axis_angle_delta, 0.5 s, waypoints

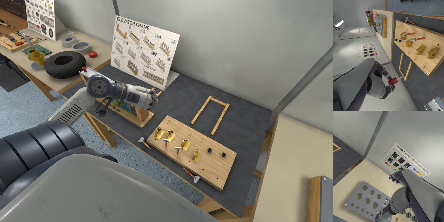R 391 -470 557, 0 0 -100, 100 0 0, 96, tips 15 -12 123, 21 106 124, 4 106 125, -13 107 122, -28 104 102. L 428 322 240, 80 0 -60, 4 100 5, 3, tips 16 -33 124, 16 -59 126, 6 -45 63, -10 -43 56, -22 -42 51. Base. Camera 112 42 698, 51 34 -79, 56 -83 0

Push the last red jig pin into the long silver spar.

right position: 0.0 0.1 0.0; rotation: -0.88 0.42 0.24 0.1
left position: 0.5 8.1 -2.7; rotation: -0.02 -0.84 0.54 25.4; gripper: 0.0; thumb: 0.1 -1.2 -0.4; index: 0.2 1.3 -0.5; middle: 0.0 0.0 0.0; ring: 0.0 0.0 0.1; little: 0.0 0.0 0.0
base: 0.0 0.0 0.0
